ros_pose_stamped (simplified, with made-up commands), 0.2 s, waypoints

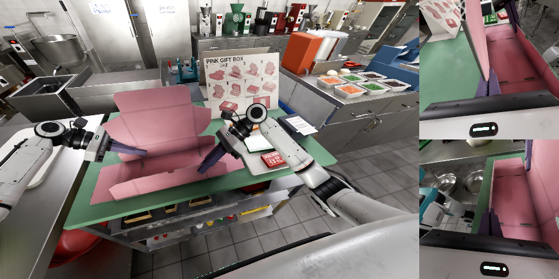R 416 -66 52, -17 75 -64, 96 -2 -27, 3. L 562 139 46, -2 -83 -56, -100 2 -1, 3. Base. Head -15 46. Camera 147 -22 478, 67 -19 -72, -27 -96 0
right_pose: {position: {x: 0.4155, y: -0.0664, z: 0.0521}, orientation: {x: -0.684, y: -0.594, z: -0.200, w: 0.374}}
right_gripper: {position: 0.0027}
left_pose: {position: {x: 0.5619, y: 0.1392, z: 0.0456}, orientation: {x: 0.617, y: -0.633, z: 0.329, w: 0.333}}
left_gripper: {position: 0.0026}
base: {forward: 0.0000, left: 0.0000, turn_left: 0.000}
head: {pan: -0.269, tilt: 0.799}

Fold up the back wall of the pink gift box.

right_pose: {position: {x: 0.4156, y: -0.0665, z: 0.0520}, orientation: {x: -0.686, y: -0.594, z: -0.196, w: 0.372}}
right_gripper: {position: 0.0427}
left_pose: {position: {x: 0.5616, y: 0.1390, z: 0.0437}, orientation: {x: 0.616, y: -0.634, z: 0.329, w: 0.333}}
left_gripper: {position: 0.0009}
base: {forward: 0.0000, left: 0.0001, turn_left: 0.000}
